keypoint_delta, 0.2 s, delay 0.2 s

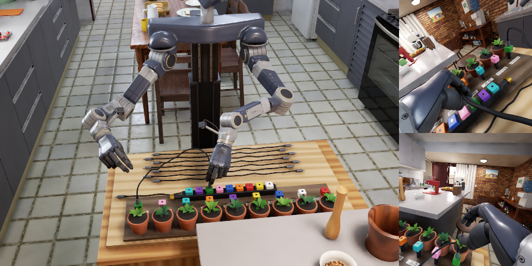R -257 877 1085, 62 71 -35, 3 -46 -89, 25, tips 15 27 125, 24 67 125, 6 67 125, -10 40 66, -21 39 60. L 25 1007 1163, -25 95 -16, 15 20 97, 0, tips 15 -39 125, 23 -47 124, 6 -54 127, -10 -42 58, -22 -41 52. Base. Camera 1125, -1 56 83, 100 2 0

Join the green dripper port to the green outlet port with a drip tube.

R499500500500498496500502504t500500500i500500500m500500500r500500500l500500500 L474506510545505488543504488t500490497i499502499m500507497r500500500l500500500 B500500500
